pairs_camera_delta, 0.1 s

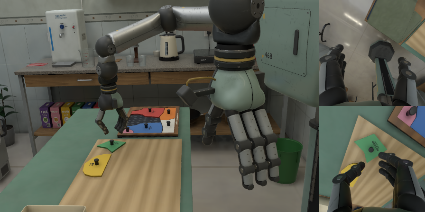R -179 87 1249, 4 94 33, 88 -19 44, 33, tips 0 -26 145, 23 24 147, 0 24 147, -23 24 147. L 118 79 537, 4 95 32, -39 -28 88, 126, tips 0 76 145, 23 -74 147, 0 -74 147, -23 -74 147. Base. Camera 570, -4 -94 -33

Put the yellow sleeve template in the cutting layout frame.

R: position x=-21 y=+19 z=-53 rotation rx=-0.2 ry=-3.0 rz=-1.1 grip=+1 thumb thumb_x=+0 thumb_y=+0 thumb_z=+0 index index_x=+0 index_y=+0 index_z=+0 middle middle_x=+0 middle_y=+0 middle_z=+0 ring ring_x=+0 ring_y=+0 ring_z=+0 | L: position x=+0 y=+0 z=+0 | base forward=+0 left=+0 turn_left=+0.0
